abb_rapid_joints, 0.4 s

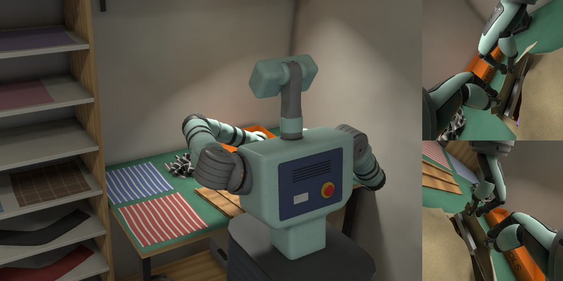R joints 13 46 -6 121 67 -67 18, 481 -247 62, 22 13 -97, 83 50 26, 0, tips 13 32 105, 19 41 105, 4 37 105. L joints 103 9 -99 83 64 -66 109, 478 -179 59, 6 -3 -100, -88 46 -7, 0, tips 13 -33 105, 18 -41 105, 3 -36 104. Torso joints 196. Base. Camera -899 811 1013, 78 -44 -44, -49 -87 2
T_ROB_R: MoveAbsJ [12.7,46.0,-5.8,121.3,67.3,-67.0,18.3], vmax, fine, tool0;
T_ROB_R: g_MoveTo 0.0;
T_ROB_R: Set_thumb [13.5,32.4,104.8];
T_ROB_R: Set_index [18.7,41.0,105.2];
T_ROB_R: Set_middle [4.3,36.8,104.5];
T_ROB_L: MoveAbsJ [103.4,8.6,-98.5,83.1,64.3,-65.9,109.2], vmax, fine, tool0;
T_ROB_L: g_MoveTo 0.0;
T_ROB_L: Set_thumb [12.8,-32.9,105.3];
T_ROB_L: Set_index [18.3,-41.2,105.2];
T_ROB_L: Set_middle [3.0,-35.6,103.9];
Set_torso [196.3];
Set_base [0.0,0.0,0.0];

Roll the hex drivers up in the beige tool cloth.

T_ROB_R: MoveAbsJ [8.2,44.7,-3.5,125.3,63.9,-64.4,18.4], vmax, fine, tool0;
T_ROB_R: Set_thumb [16.0,59.8,91.2];
T_ROB_R: Set_index [14.9,22.8,95.4];
T_ROB_R: Set_middle [4.1,28.7,99.5];
T_ROB_L: MoveAbsJ [102.9,8.7,-99.1,89.4,56.9,-73.7,121.9], vmax, fine, tool0;
T_ROB_L: Set_thumb [16.7,-62.8,90.7];
T_ROB_L: Set_index [14.9,-20.6,94.9];
T_ROB_L: Set_middle [4.3,-29.3,100.0];
